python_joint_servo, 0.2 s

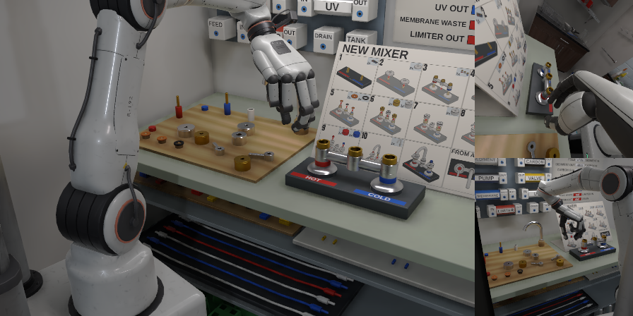R joints -19 16 89 -74 119 83, 566 35 133, 0 -4 -100, -19 -98 4, 31, tips 21 40 177, 34 93 178, 9 93 177, -14 57 94, -30 55 84. Torso joints 387. Base. Camera -274 -738 587, 59 68 -43, 74 -67 -4
arm.servo_j([-0.338, 0.278, 1.552, -1.284, 2.070, 1.453])
arm.gripper.move(0.031)
arm.move_thumb(0.021, 0.040, 0.177)
arm.move_index(0.034, 0.093, 0.178)
arm.move_middle(0.009, 0.093, 0.177)
arm.move_ring(-0.014, 0.057, 0.094)
arm.move_little(-0.030, 0.055, 0.084)
torso.move(0.387)
base.move(0.000, 0.000, 0.000)

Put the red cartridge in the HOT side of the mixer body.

arm.servo_j([-0.400, 0.238, 1.600, -1.254, 1.980, 1.440])
arm.gripper.move(0.032)
arm.move_middle(0.009, 0.092, 0.177)
arm.move_ring(-0.014, 0.057, 0.093)
